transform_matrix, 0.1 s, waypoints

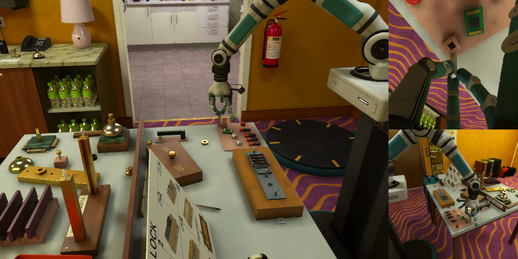R 560 -263 78, 0 0 -100, 100 3 0, 7, tips 0 -10 146, 105 -34 136, 7 10 146, -7 10 146, -105 -34 136. Base. Camera 810 996 662, -9 -88 -47, -99 11 -1
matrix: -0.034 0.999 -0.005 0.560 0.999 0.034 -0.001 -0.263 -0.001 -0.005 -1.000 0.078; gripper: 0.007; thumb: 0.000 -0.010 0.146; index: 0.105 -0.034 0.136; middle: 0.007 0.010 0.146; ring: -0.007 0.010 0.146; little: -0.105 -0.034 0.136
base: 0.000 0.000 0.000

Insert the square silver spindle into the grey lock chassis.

matrix: -0.034 0.999 -0.004 0.560 0.999 0.034 -0.001 -0.263 -0.001 -0.004 -1.000 0.106; gripper: 0.000; thumb: 0.000 -0.006 0.144; index: 0.103 -0.034 0.137; middle: 0.004 0.006 0.143; ring: -0.004 0.006 0.143; little: -0.103 -0.034 0.137
base: 0.000 0.001 -0.001
